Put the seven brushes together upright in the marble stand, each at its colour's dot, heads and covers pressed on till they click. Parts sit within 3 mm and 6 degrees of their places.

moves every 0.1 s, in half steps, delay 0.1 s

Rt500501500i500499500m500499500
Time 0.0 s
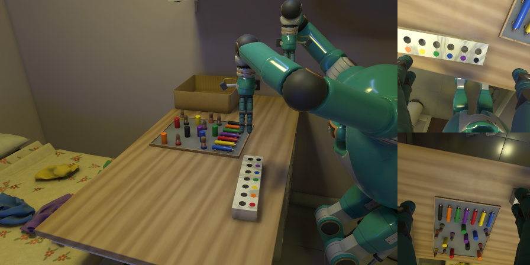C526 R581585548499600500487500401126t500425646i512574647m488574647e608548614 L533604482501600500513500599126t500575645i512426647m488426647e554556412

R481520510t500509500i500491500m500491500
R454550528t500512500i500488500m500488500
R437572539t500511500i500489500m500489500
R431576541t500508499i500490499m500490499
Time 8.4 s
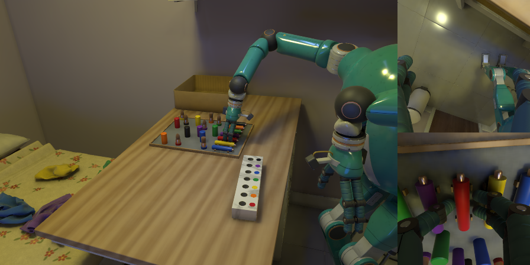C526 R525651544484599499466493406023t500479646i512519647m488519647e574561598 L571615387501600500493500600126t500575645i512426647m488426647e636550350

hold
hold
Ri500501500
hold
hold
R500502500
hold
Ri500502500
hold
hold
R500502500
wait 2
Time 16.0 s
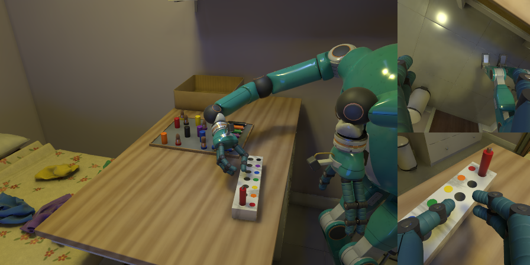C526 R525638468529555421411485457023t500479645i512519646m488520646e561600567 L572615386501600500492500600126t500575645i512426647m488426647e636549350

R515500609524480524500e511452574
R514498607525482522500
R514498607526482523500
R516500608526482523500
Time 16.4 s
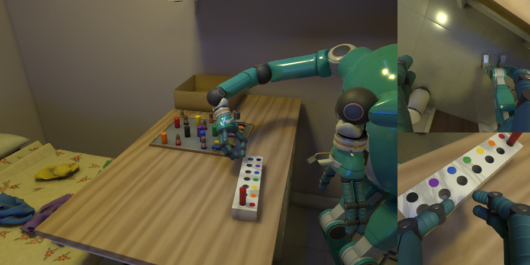C526 R528638493526573437421479442024t500479645i512519646m488520646e564590583 L572615386501600500492500600126t500575645i512426647m488426647e636549350

R516500608524482524500
R516500608524482524500e534456561
R516500608526482523500e535454557
R514498607526484523500e541458555
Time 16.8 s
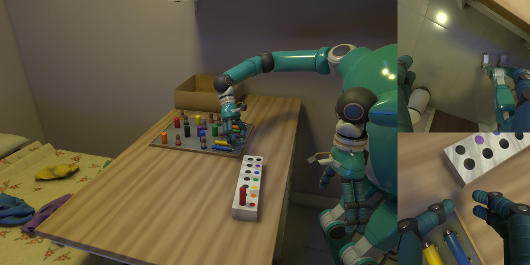C526 R531638517518588455434477428024t500479645i512519646m488520646e572581596 L572615386501600500492500600126t500575645i512426647m488426647e636549350

R515500605525484522500e546462554
R516500608525482525500e552460552
R517502609526482523500
R517502609526484523500
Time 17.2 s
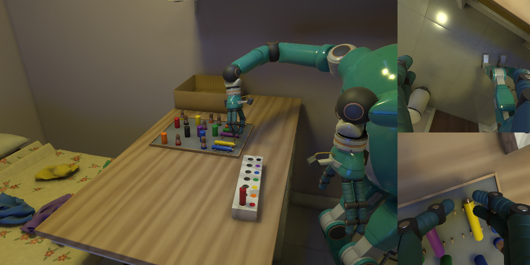C526 R534639538507596472446480418024t500479645i512519646m488520646e580574605 L572615386501600500492500600126t500575645i512426647m488426647e636549350

R516502608524484524500
R516502608524482524500
R517502609526482523500
R516502599525484522500
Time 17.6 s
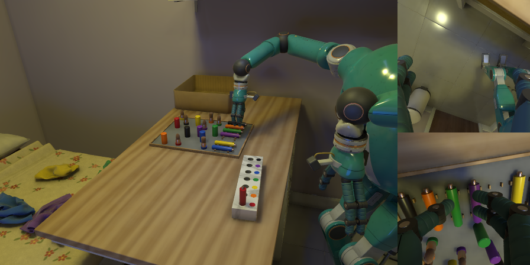C526 R537639562492599490460488409024t500479645i512519646m488520646e594567615 L572615386501600500492500600126t500575645i512426647m488426647e636549350

R509500561515492515500
R502500522
R499500502
hold
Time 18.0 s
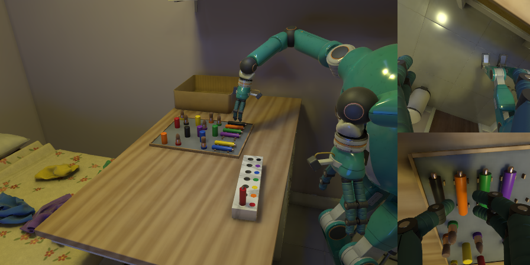C526 R539639573484599499466493406024t500479645i512519646m488520646e604561619 L572615386501600500492500600126t500575645i512426647m488426647e636549350

R498504499
R489530503
R481554506500498500500
R486558506
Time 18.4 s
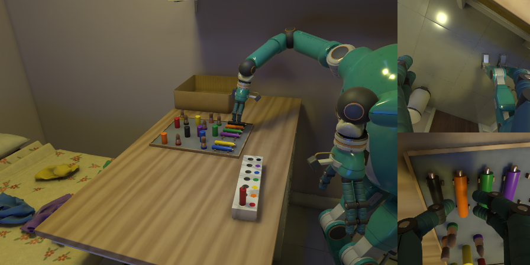C526 R537644573484599498466493406024t500479645i512519646m488520646e602563619 L572615386501600500492500600126t500575645i512426647m488426647e636549350

R494544503
R499524502
R500508500
hold
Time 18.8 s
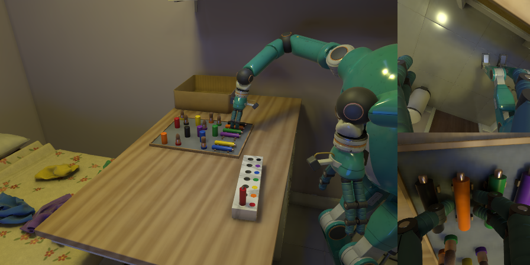C526 R536651574484599498467493406024t500479645i512519646m488520646e600567618 L572615386501600500492500600126t500575645i512426647m488426647e636549350

hold
hold
R500502500i500501501
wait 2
R498500499t500503500i500497500m500496500
Rt500504500i500495500m500495500
Rm500495500
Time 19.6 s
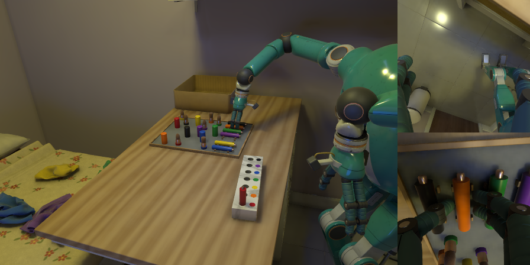C526 R536652574484599498467493406022t500479645i512519647m488519647e599568618 L572615386501600500492500600126t500575645i512426647m488426647e636549350

R500494500499502497500t500504500i500496500m500496500
R498468499490506488500t500504499i500497499m500497499e498484499
R497442489480512478500t500509496i500493497m500494497e496478495
R494440461476514474500t500513494i500490496m500490496
